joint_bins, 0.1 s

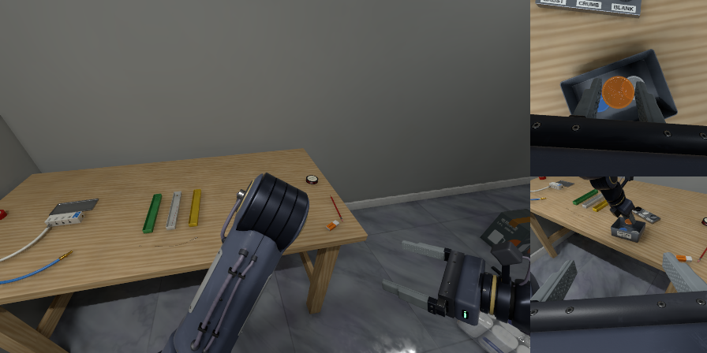R joints 1 2 -8 118 58 60 63, 408 -108 275, 31 87 -37, 95 -32 5, 110. L joints -36 51 -62 96 46 23 156, 601 289 73, 49 17 -86, 32 -95 0, 42. Torso joints 451. Camera 53 36 682, 75 34 -57, 42 -91 0

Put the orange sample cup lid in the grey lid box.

128 128 128 128 128 128 128 255 135 130 138 129 132 119 122 87 128
